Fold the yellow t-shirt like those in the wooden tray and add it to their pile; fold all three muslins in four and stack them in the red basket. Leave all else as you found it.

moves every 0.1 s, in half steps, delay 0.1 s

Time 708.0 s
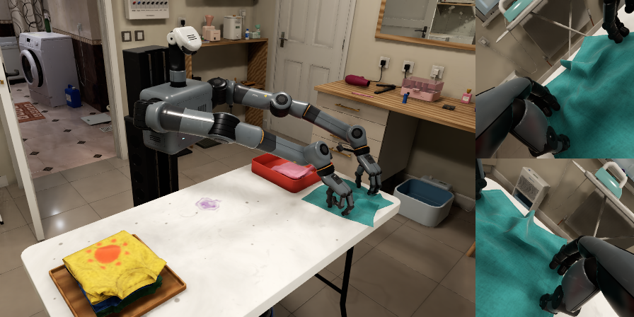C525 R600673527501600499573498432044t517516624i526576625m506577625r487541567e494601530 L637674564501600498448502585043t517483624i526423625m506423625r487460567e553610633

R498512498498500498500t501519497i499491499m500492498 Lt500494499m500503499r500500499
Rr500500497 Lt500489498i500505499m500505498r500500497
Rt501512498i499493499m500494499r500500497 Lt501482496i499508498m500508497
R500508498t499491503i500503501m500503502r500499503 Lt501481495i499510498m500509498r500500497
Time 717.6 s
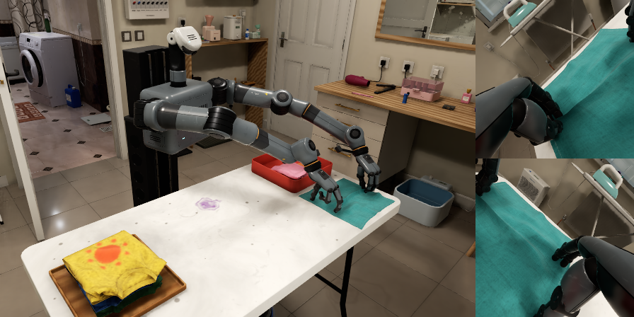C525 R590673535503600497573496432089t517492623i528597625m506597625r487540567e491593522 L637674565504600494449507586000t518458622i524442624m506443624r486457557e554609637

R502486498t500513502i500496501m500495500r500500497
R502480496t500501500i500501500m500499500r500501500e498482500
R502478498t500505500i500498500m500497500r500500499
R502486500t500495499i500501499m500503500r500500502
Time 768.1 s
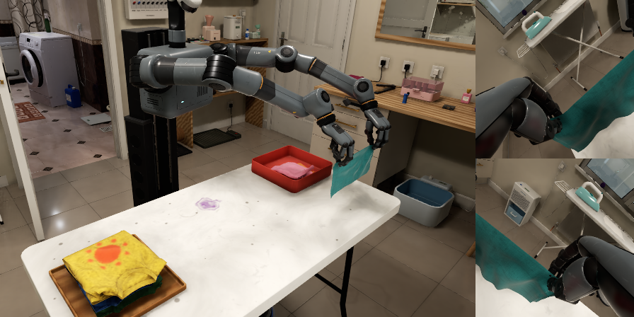C525 R593626527502600500571498429000t518544621i525560624m506558624r486543556e488553521 L635626563500600497445503584000t517457622i524443625m506444623r486457557e555561638

L496498492502500500500 B500500441
R496498494 L496498494 B500500447
B500500463
L502498508 B501500483
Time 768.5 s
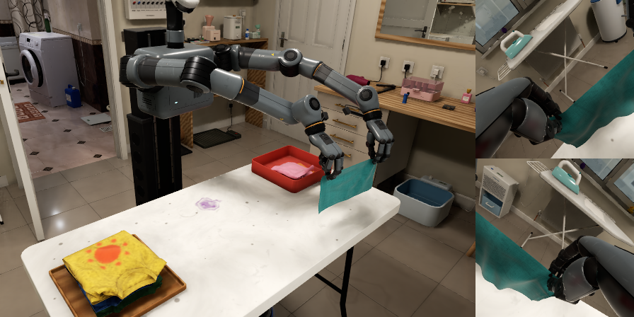C525 R577626501502600500558498419000t518544621i525560624m506558624r486543556e473553514 L624626530499600498459502591000t517457622i524443625m506444623r486457557e558562617

R504500510 L506498512
hold
L502502502
hold
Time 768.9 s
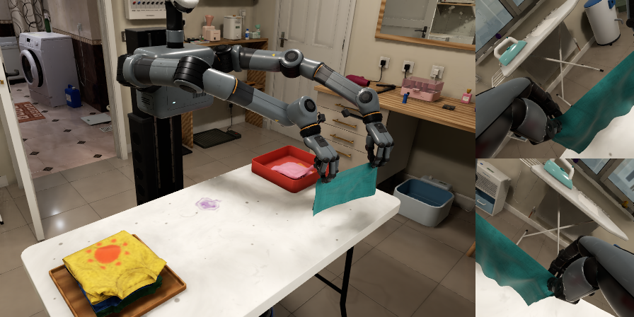C525 R574626498502600500556498417000t518544621i525560624m506558624r486543556e470553513 L622626525499600497462502592000t517457622i524443625m506444623r486457557e558561614

hold
hold
hold
hold
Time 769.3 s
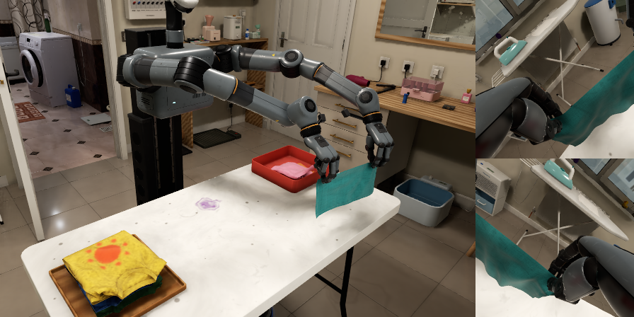C525 R574626498502600500556498417000t518544621i525560624m506558624r486543556e470553513 L622626525499600498462502592000t517457622i524443625m506444623r486457557e558561614

hold
hold
hold
hold
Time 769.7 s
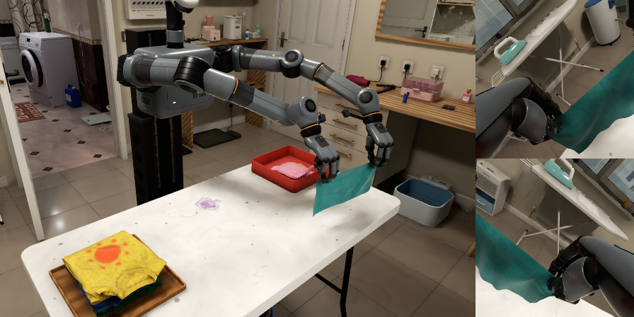C525 R574626498502600500556498417000t518544621i525560624m506558624r486543556e470553513 L622626525499600497462502592000t517457622i524443625m506444623r486457557e558561614

hold
hold
hold
hold
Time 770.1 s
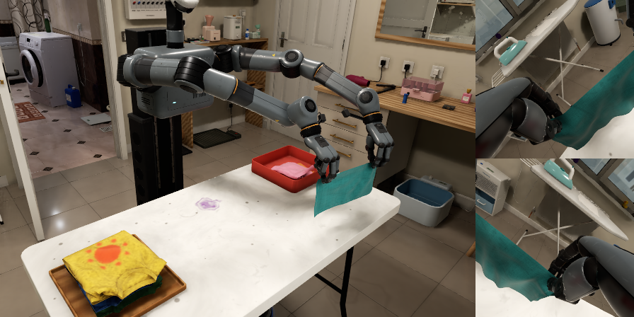C525 R574626498502600499556498417000t518544621i525560624m506558624r486543556e470553513 L622626525499600497462502592000t517457622i524443625m506444623r486457557e558561614

R500500502
L500500502
hold
hold
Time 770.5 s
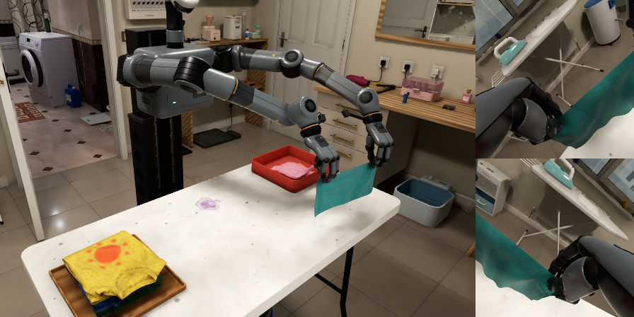C525 R574626498502600499556498417000t518544621i525560624m506558624r486543556e470553513 L622626525499600497462502592000t517457622i524443625m506444623r486457557e558561614

hold
hold
R498498498 L500498498
hold
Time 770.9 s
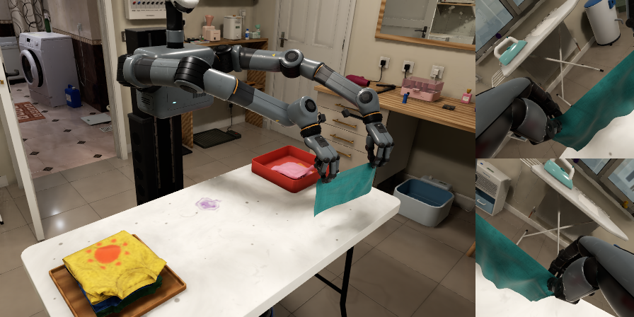C525 R574626498502600500556498417000t518544621i525560624m506558624r486543556e470553513 L622626525499600497462502592000t517457622i524443625m506444623r486457557e558561614

hold
R500500500
hold
hold
hold
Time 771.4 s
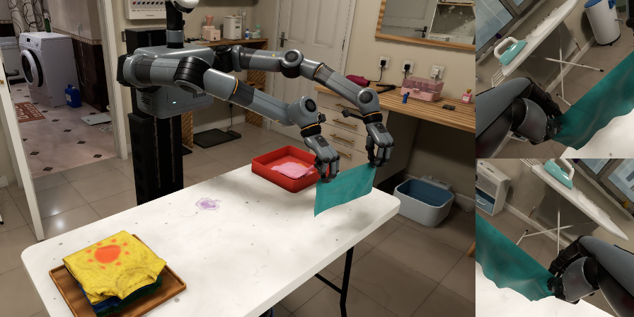C525 R574626498502600499556498417000t518544621i525560624m506558624r486543556e470553513 L622626525499600497462502592000t517457622i524443625m506444623r486457557e558561614

hold
R472504478500496500500 L468504486500498502500
R447508453500494500500 L438508469498498502500
R435508443502494498500 L425506461498498502500
R437510447504492498500e441484451 L427506463498498504500
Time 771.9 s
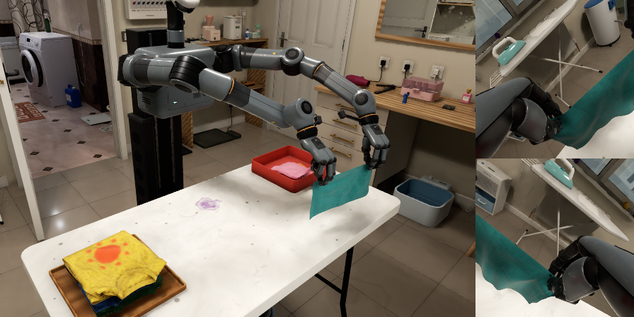C525 R569627494502600499558498419000t518544621i525560624m506558624r486543556e465552507 L616627522498600497461502592000t517457622i524443625m506444623r486457557e558558615

R441512451502492500500e445486459 L432510469498496504500
R447512457502492500500e447492463 L438514473498496504500
R451514463502492500500e450494469 L442512475498496504500
R451514463502492500500e450494473 L444512477498498504500
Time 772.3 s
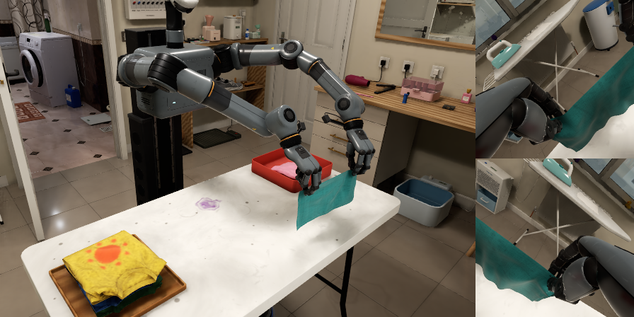C525 R556629483503600501562498422000t518544621i525560624m506558624r486543556e453549498 L601629515496600495459503591000t517457622i524443625m506444623r486457557e557552614

R453514465502492500500e456496477 L446512477498498504500
R454514469502492498500 L448514479498498504500
R456516473502492498500 L452516485498498504500
R460516477502494500500 L454514487498496504500
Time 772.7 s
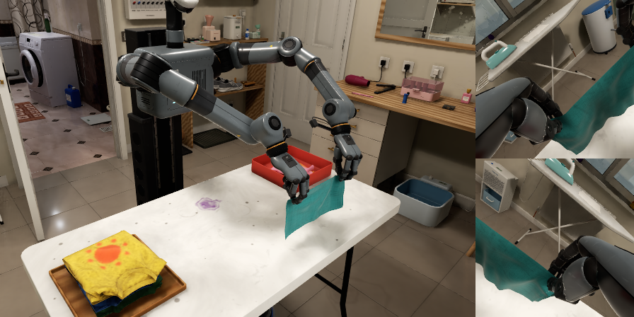C525 R546632476504600502567499426000t518544621i525560624m506558624r486543556e443549492 L589632510493600494457503590000t517457622i524443625m506444623r486457557e556549611

R464514481502494500500 L458516491498496504500
R468516486502492500500 L464516493496498504500
R472516490502492500500 L470518500498498504500
R478518494502492498500 L474518502498496502500
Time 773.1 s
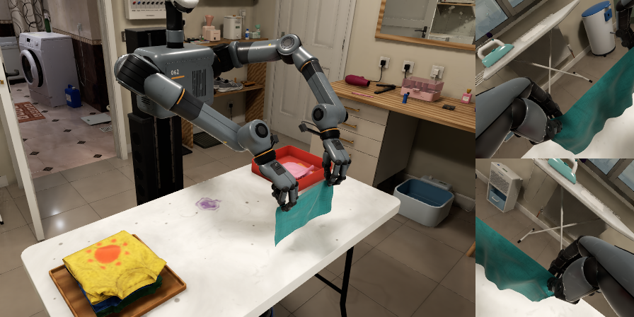C525 R538635471504600503571499430000t518544621i525560624m506558624r486543556e436550489 L580635507491599491455504589000t517457622i524442625m506444623r486457557e554547609

R482518498500492498500 L478516506498496502500
R484518502500494500500 L480516510498498504500
R488518506502496500500 L482518514
R488522512e494506498 L486522516
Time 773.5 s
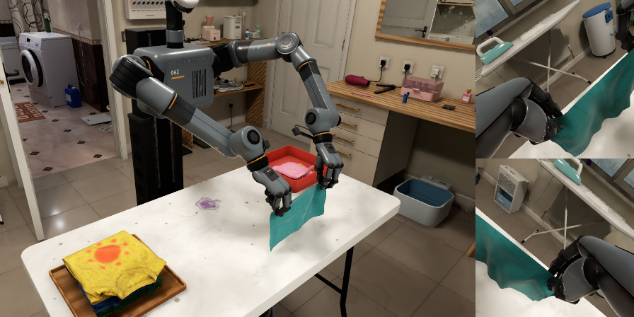C525 R534639471505600504575499434000t518544621i525560624m506558624r486543556e432551488 L575639508489599490453504588000t517457622i524442625m506444623r486457557e554545608

R488524514e494508498 L488524514e498498498
R486524514e492512496 L488524514e498498498
R486524514e492514496 L486524514
R486520516e490512496 L486522516
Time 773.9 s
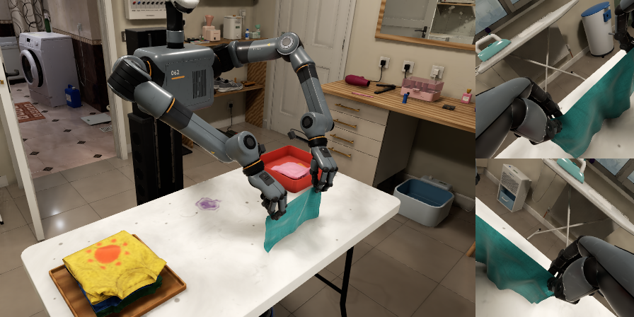C525 R532644473505600505576500435000t518544621i525560624m506558624r486543556e430554487 L572644511488599490453504588000t517457622i524442625m506444623r486457557e553545608

R486518518498500498500e488514496 L488520516498500500500
R486516516496500496500e486514496 L488516516496498498500
R484516516 L486514516496498498500
R484512516498500496500 L484512516496500498500
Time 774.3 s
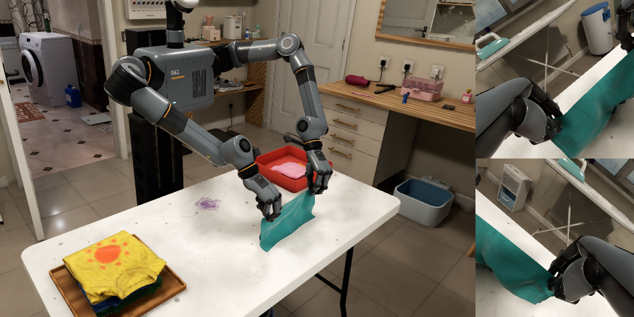C525 R529649477506600503576498434000t518544621i525560624m506558624r486543556e428557486 L569649515489599488452505588000t517457622i524442625m506444623r486457557e554546609

R484512516498500496500 L484514518496500498500e510508520
R486512516496500496500 L486512518496500498500
R486512516 L488512518496500498500
R484512516498500498500 L486510516496500498500
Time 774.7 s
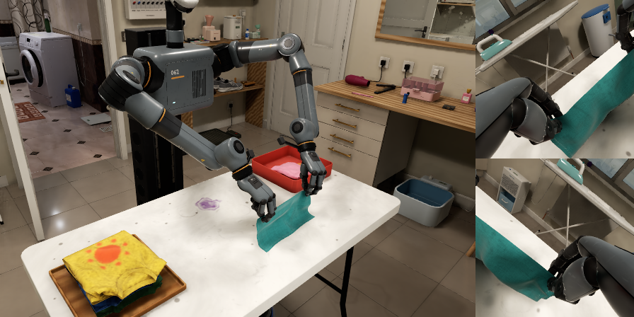C525 R526651480509600501575494435000t518544621i525560624m506558624r486543556e425559485 L566651518491598485452508587000t517457622i524442625m506444623r486457557e555547612

R484512516498502496500 L484512516496498498500
R484512516496502496500 L484514516496498498500e510516520
R484514516494500494500 L484514516494498496500
R486514518494500494500 L486512518492498494500
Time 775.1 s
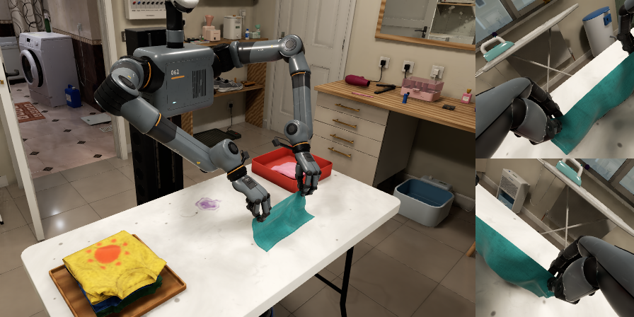C525 R522654483511599499575491434000t518544621i525560624m506558624r486543556e422563485 L563654521493598482452512587000t517457622i524442625m506444623r486457557e557549615

R484514518494500494500 L486512518492498494500
R484512516494500492500 L486514518492496496500e510526524
R484514516494500492500 L484514518492496496500e510526526
R484514516494500492500 L484514518494496494500e508528522
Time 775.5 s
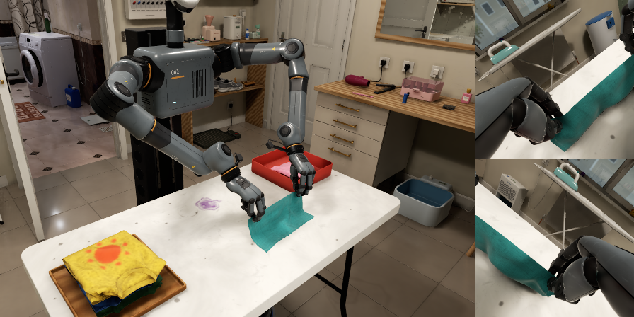C525 R519657487516599494574484435000t518544621i525560624m506558624r486543556e418567485 L560657524497597477450519585000t517457622i524442625m506444623r486457557e559553619

R484514516494502492500 L484514516494496494500
R484514518494502492500 L484514516492496494500
R484514518494500492500e492516502 L486514518492496494500e506530522
R484514516492500492500 L484514518492498494500e506532522
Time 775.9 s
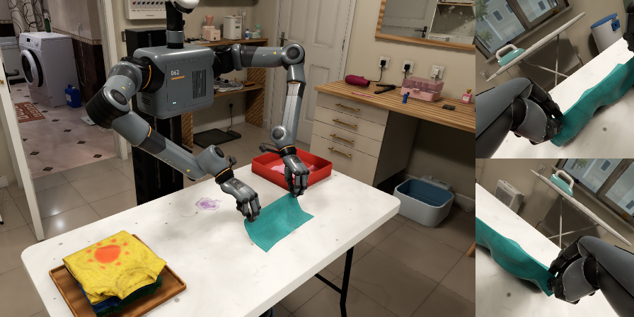C525 R516660490522597490572477435000t518544621i525560624m506558624r486543556e415572485 L557660528502596472449526582000t517457622i524443625m506444623r486457557e560558623

R486512518492500492500 L486514518492498494500e504532520
R484512516494502492500 L484514518492496494500e502534520
R484514516494502494500 L484514518492496494500e502532520
R484512516494500492500 L486512516492498494500e500532516
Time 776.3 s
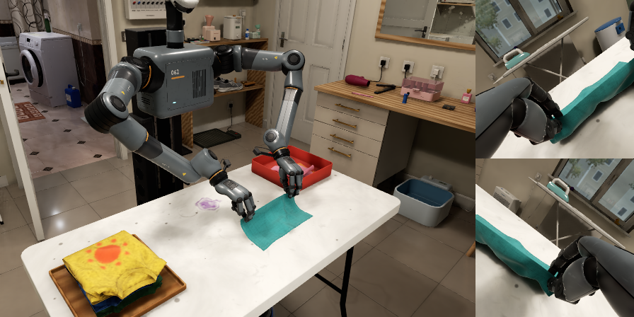C525 R513662493528595484570469436000t518544621i525560624m506558624r486543556e413576485 L553663531507594466448532579000t517457622i524443625m506444623r486457557e561565628

R484514518492500492500 L484512516492498494500e500532518
R486512516492500492500 L484512516492498494500e500530520
R484514518494500492500 L484514518492498494500e498534518
R484512518494500492500 L486512518492496494500e498530518
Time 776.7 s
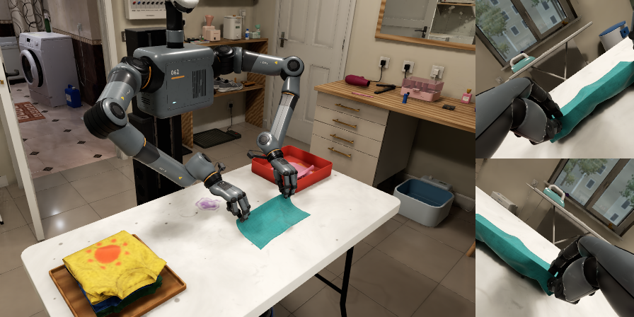C525 R510665497533592479568462438000t518544621i525560624m506558624r486543556e412580486 L550665535512591461448539576000t517457622i524443625m506444623r486457557e561572632

R484514518492502492500 L484514518492496494500
R484512516492502492500 L484512516492498492500
R486512514494500492500 L484512516492498492500
R484512516494500492500 L484512516492498494500
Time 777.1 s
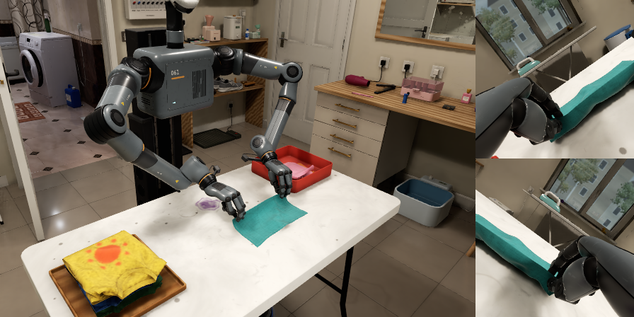C525 R506668500538589474565454439000t518544621i525560624m506558624r486543556e411585487 L547668538518588456449546572000t517457622i524443625m506444623r486457557e560578634

R484512516492500492500 L486512518492498494500
R486510516492502492500 L486512516492498494500
R492506510 L492508510494498496500
hold
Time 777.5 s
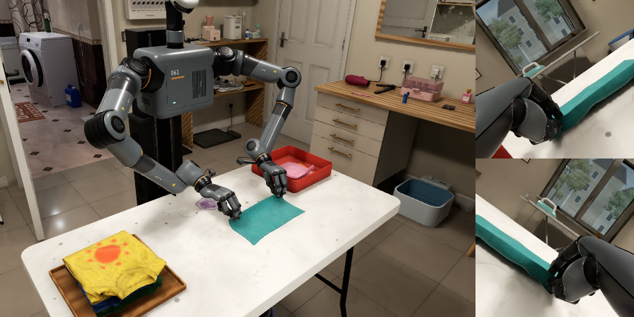C525 R503670503543585470562447442000t518544621i525560624m506558624r486543556e410590489 L544670541523584451450553569000t517457622i524443625m506444623r486457557e559583635

L500500500
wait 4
L500500502
hold
hold
hold
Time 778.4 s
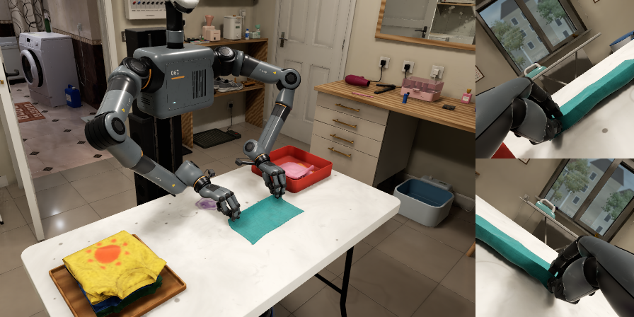C525 R503670504544584469561447442000t518544621i525560624m506558624r486543556e410590489 L543670542524584451450554568000t517457622i524443625m506444623r486457557e559584635

R498502502 L500502502
R496504504 L498502504
R496504504 L496502504
R496502502 L496502504m500507497
R496502502 Lt502491497i499507497m500505498r500501502
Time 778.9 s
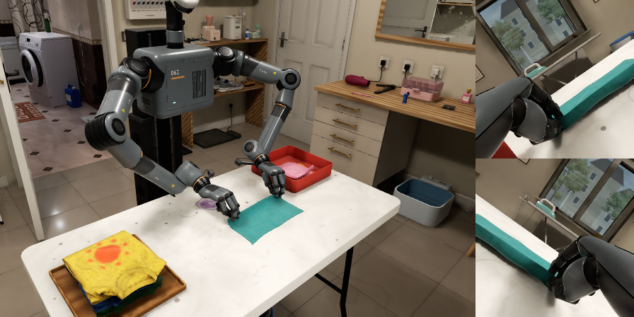C525 R503671505544584469561447442000t518544621i525560624m506558624r486543556e410591489 L543671543524584451450554568000t517457622i524443625m506444623r486457557e559584635

R496500502502498502500 L498500502502500502500t501501500i500502499m500501500r500501505
R498498502504498502500t501506498i499493498m500494498r500499502 L498500502504500502500t500508502i500499500m500497501r500502509
R498498502504500502500t500496501i500498499m500499499r500497506 L498498502504500502500t500510502i500498500m500496501r500502507
R498498504502500502500t499490502i500501500m500502500r500499507 L498498504504502502500t500511502i500496500m500494501r500501505
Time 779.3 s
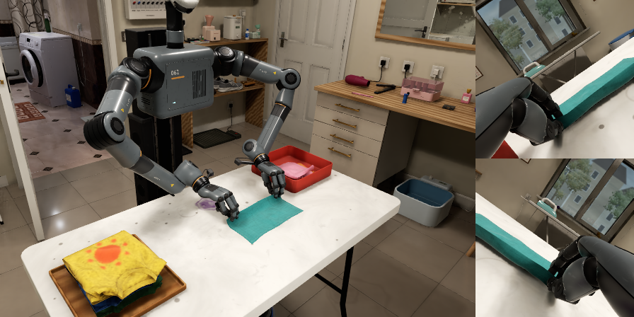C525 R502671505543585471562448441000t518543621i525560624m506558624r486542558e409590489 L542671543523585452449552569002t517461623i524442624m506443624r487459563e559584636

R498496504502500504500t499488503i500502501m500504501r500498507 L498496502t500505500i500497500m500497500
Rt499489502i500504501m500505501r500499505e504490496 L498496502502500502500t500504500i500496500m500497500
R498498502502500502500i500503500m500504501r500499503 L498496502504500502500t500501500i500498500
R498498502502500502500t500496500i500503500m500504500 L498498502504500502500t500503500i500496500m500496500
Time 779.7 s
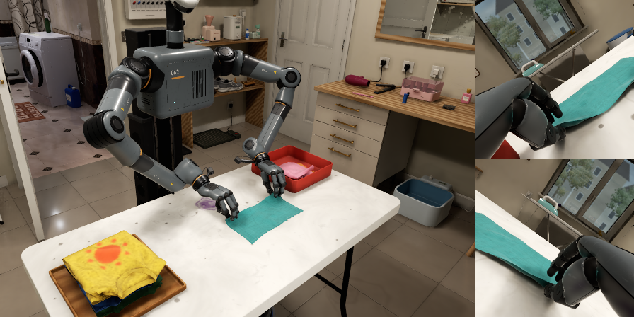C525 R501671506541587472563451441015t517531624i525562625m506562625r487540566e410589488 L542670544521586454449550570014t517469624i525438625m506438624r487460566e559583636

R496498502504500504500 L498498504504500502500
R496498506504500504500i500502500 L494498506504500504500
R494498508504498506500t500499500 L492498508504500504500t500501500
R492498510504498506500 L490500510506502504500
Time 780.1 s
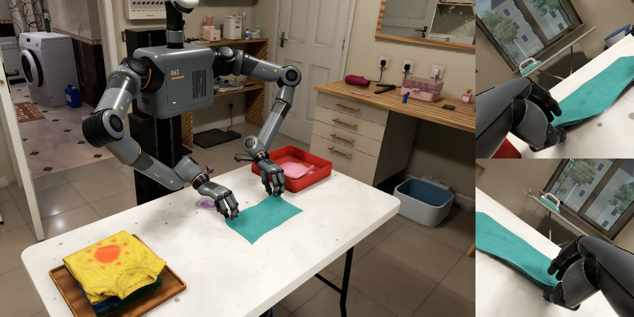C525 R501670507539588474565454439020t517529623i525565625m506565625r487540566e409588488 L541670545519588456448547572020t517471624i525435625m506435624r487460566e560581637

R488498512506500506500 L490500512506502504500
R486500514506500506500 L488498514506500504500
R488498514504500504500i500501500 L488498514506500504500t500501500i500499500m500499500
R488498514504500504500 L488500512506500504500
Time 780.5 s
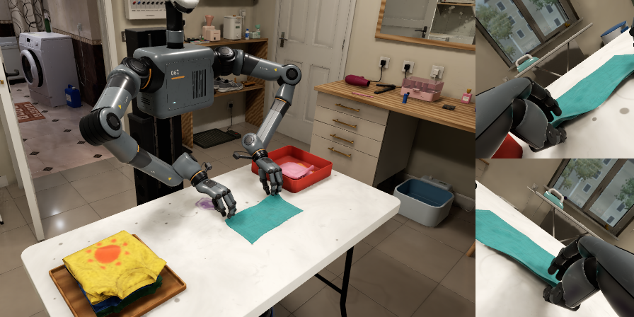C525 R498670509535591478567459438021t517528623i525565625m506565625r487540566e408587488 L539670547516590460447542574020t517471624i525435625m506435624r487460566e560580638

R490500512506500506500 L488500512508500504500
R492500510506500506500 L492498508508502504500
R496496506504498506500t500498500i500501500m500502500 L496496506506502504500t500501500i500499500m500499500
R498490502506490508500e496472494 L498490502508508504500
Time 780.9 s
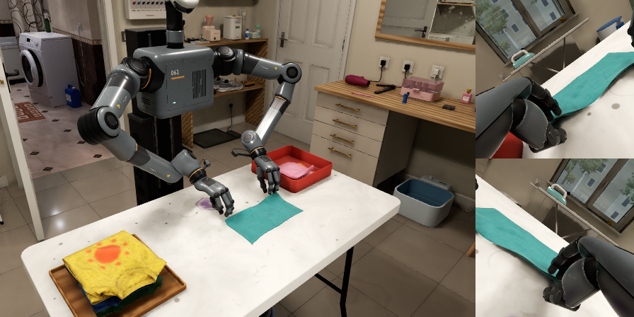C525 R496670512531593481569464437021t517528623i525566625m506565625r487540566e406586488 L536670550513593465447537576022t517472624i525434625m506434624r487460566e560579640

R500482498508482510500t500498500i500502500m500502500e492452490 L500484500512516504500t500502500i500498500m500498500
R502472496508478512500e484448492 L502472498514520504500
R502464498508476512500t500498500i500502500m500502500e480444494 L500464498514520506500t500502500i500498500m500498500
R502460498508476512500e480442496 L500460496514520506500
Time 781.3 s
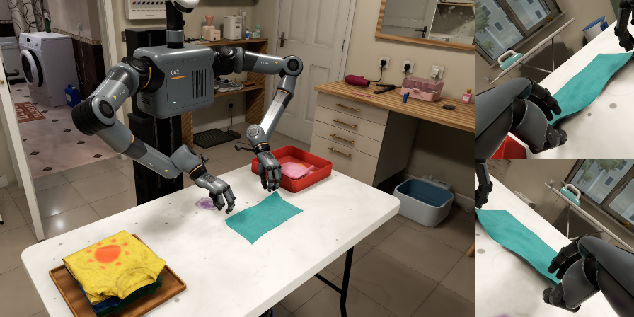C525 R496666512526596490579473445026t516526623i525568625m506568625r487540566e404578486 L536666550507596472455528585026t517474624i525432625m506432624r487460566e561572641

R502462500508476512500t500497500i500502500m500502500 L502462496514520504500t500503500i500498500m500498500
R502466500504472510500i500502500m500502500 L504464494512526502500i500498500m500498500
R502468500500468506500t500498500i500502500m500502500 L504468490508532500500t500503500i500498500m500498500
R506468498498466506500t500497500i500503500m500503500 L508470484508534498500t500503500i500497500m500497500
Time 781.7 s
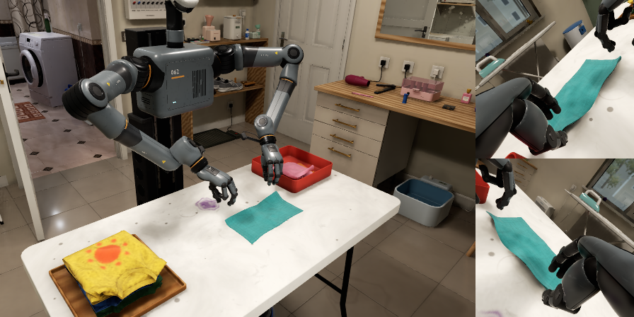C525 R496658512519598498590481461031t516523623i526570625m506570625r487540566e400566486 L536658549500598481470519594031t517477624i526430625m506430624r487460566e561561643

R508470498496466506500 L510470476508536498500
R510472498496466506500t500496500i500504500m500504500 L514472470506536498500t500504500i500496500m500496500
R510476498498464506500t500498500i500502500m500502500 L515474466506534498500t500502500i500498500m500498500
R512482498498464506500t500496500i500504500m500504500 L515480466508534498500t500504500i500496500m500496500
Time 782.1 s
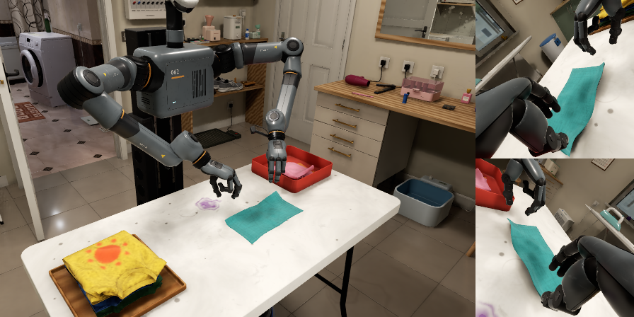C525 R498652512515599499598485486038t516520623i526574625m506574625r487540566e398559486 L539652544498599486496514599038t517480624i526426625m506426624r487460567e561554642

R512490500496466506500t500498500i500502500m500502500 L513488466508534500500t500502500i500498500m500498500
R514494502496468504500t500495500i500504500m500504500 L513494466506534500500t500504500i500496500m500496500
R516498502494468504500t500498500i500502500m500502500 L511498466504534500500i500498500m500498500
R518500504494468504500t501496500i500504500m500504500 L509498462504532498500t500504500i500496500m500496500
